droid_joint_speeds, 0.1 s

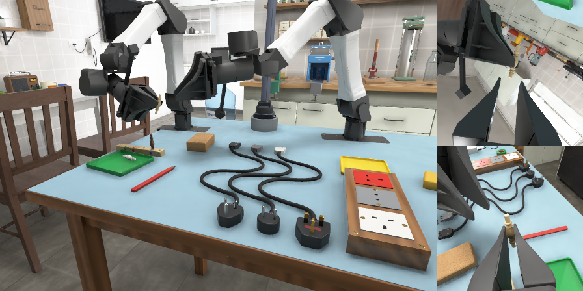R joints -21 2 127 43 24 91, 378 -235 158, 38 83 -40, 93 -36 12, 11. L joints 57 18 113 -36 89 17, 352 -185 172, 52 -85 -10, 80 53 -29, 26. Camera 1005 95 275, -91 -25 -32, -26 97 -1

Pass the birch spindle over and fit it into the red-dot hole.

[0.00, 0.00, 0.00, 0.00, 0.00, 0.00, 0.91, 0.01, 0.24, -0.51, 0.36, 0.08, -0.08, 0.65]
